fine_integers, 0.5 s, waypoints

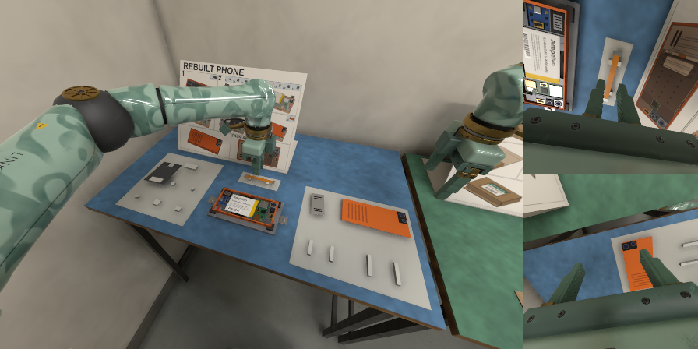R 528 -353 127, 0 0 -100, -98 19 0, 84. L 582 75 56, -1 1 -100, 98 -18 -1, 19. Base. Head 8 46. Camera 174 10 454, 69 9 -72, 13 -99 0
52829,-35282,12654,20037,-24175,6,8448,58233,7469,5560,-24037,-20083,40,1945,0,0,0,1321,8010

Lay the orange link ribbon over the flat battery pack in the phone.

52800,-35242,12676,20070,-24126,55,8448,58275,7298,1753,-24039,-20081,38,1945,1,-3,0,1316,8012
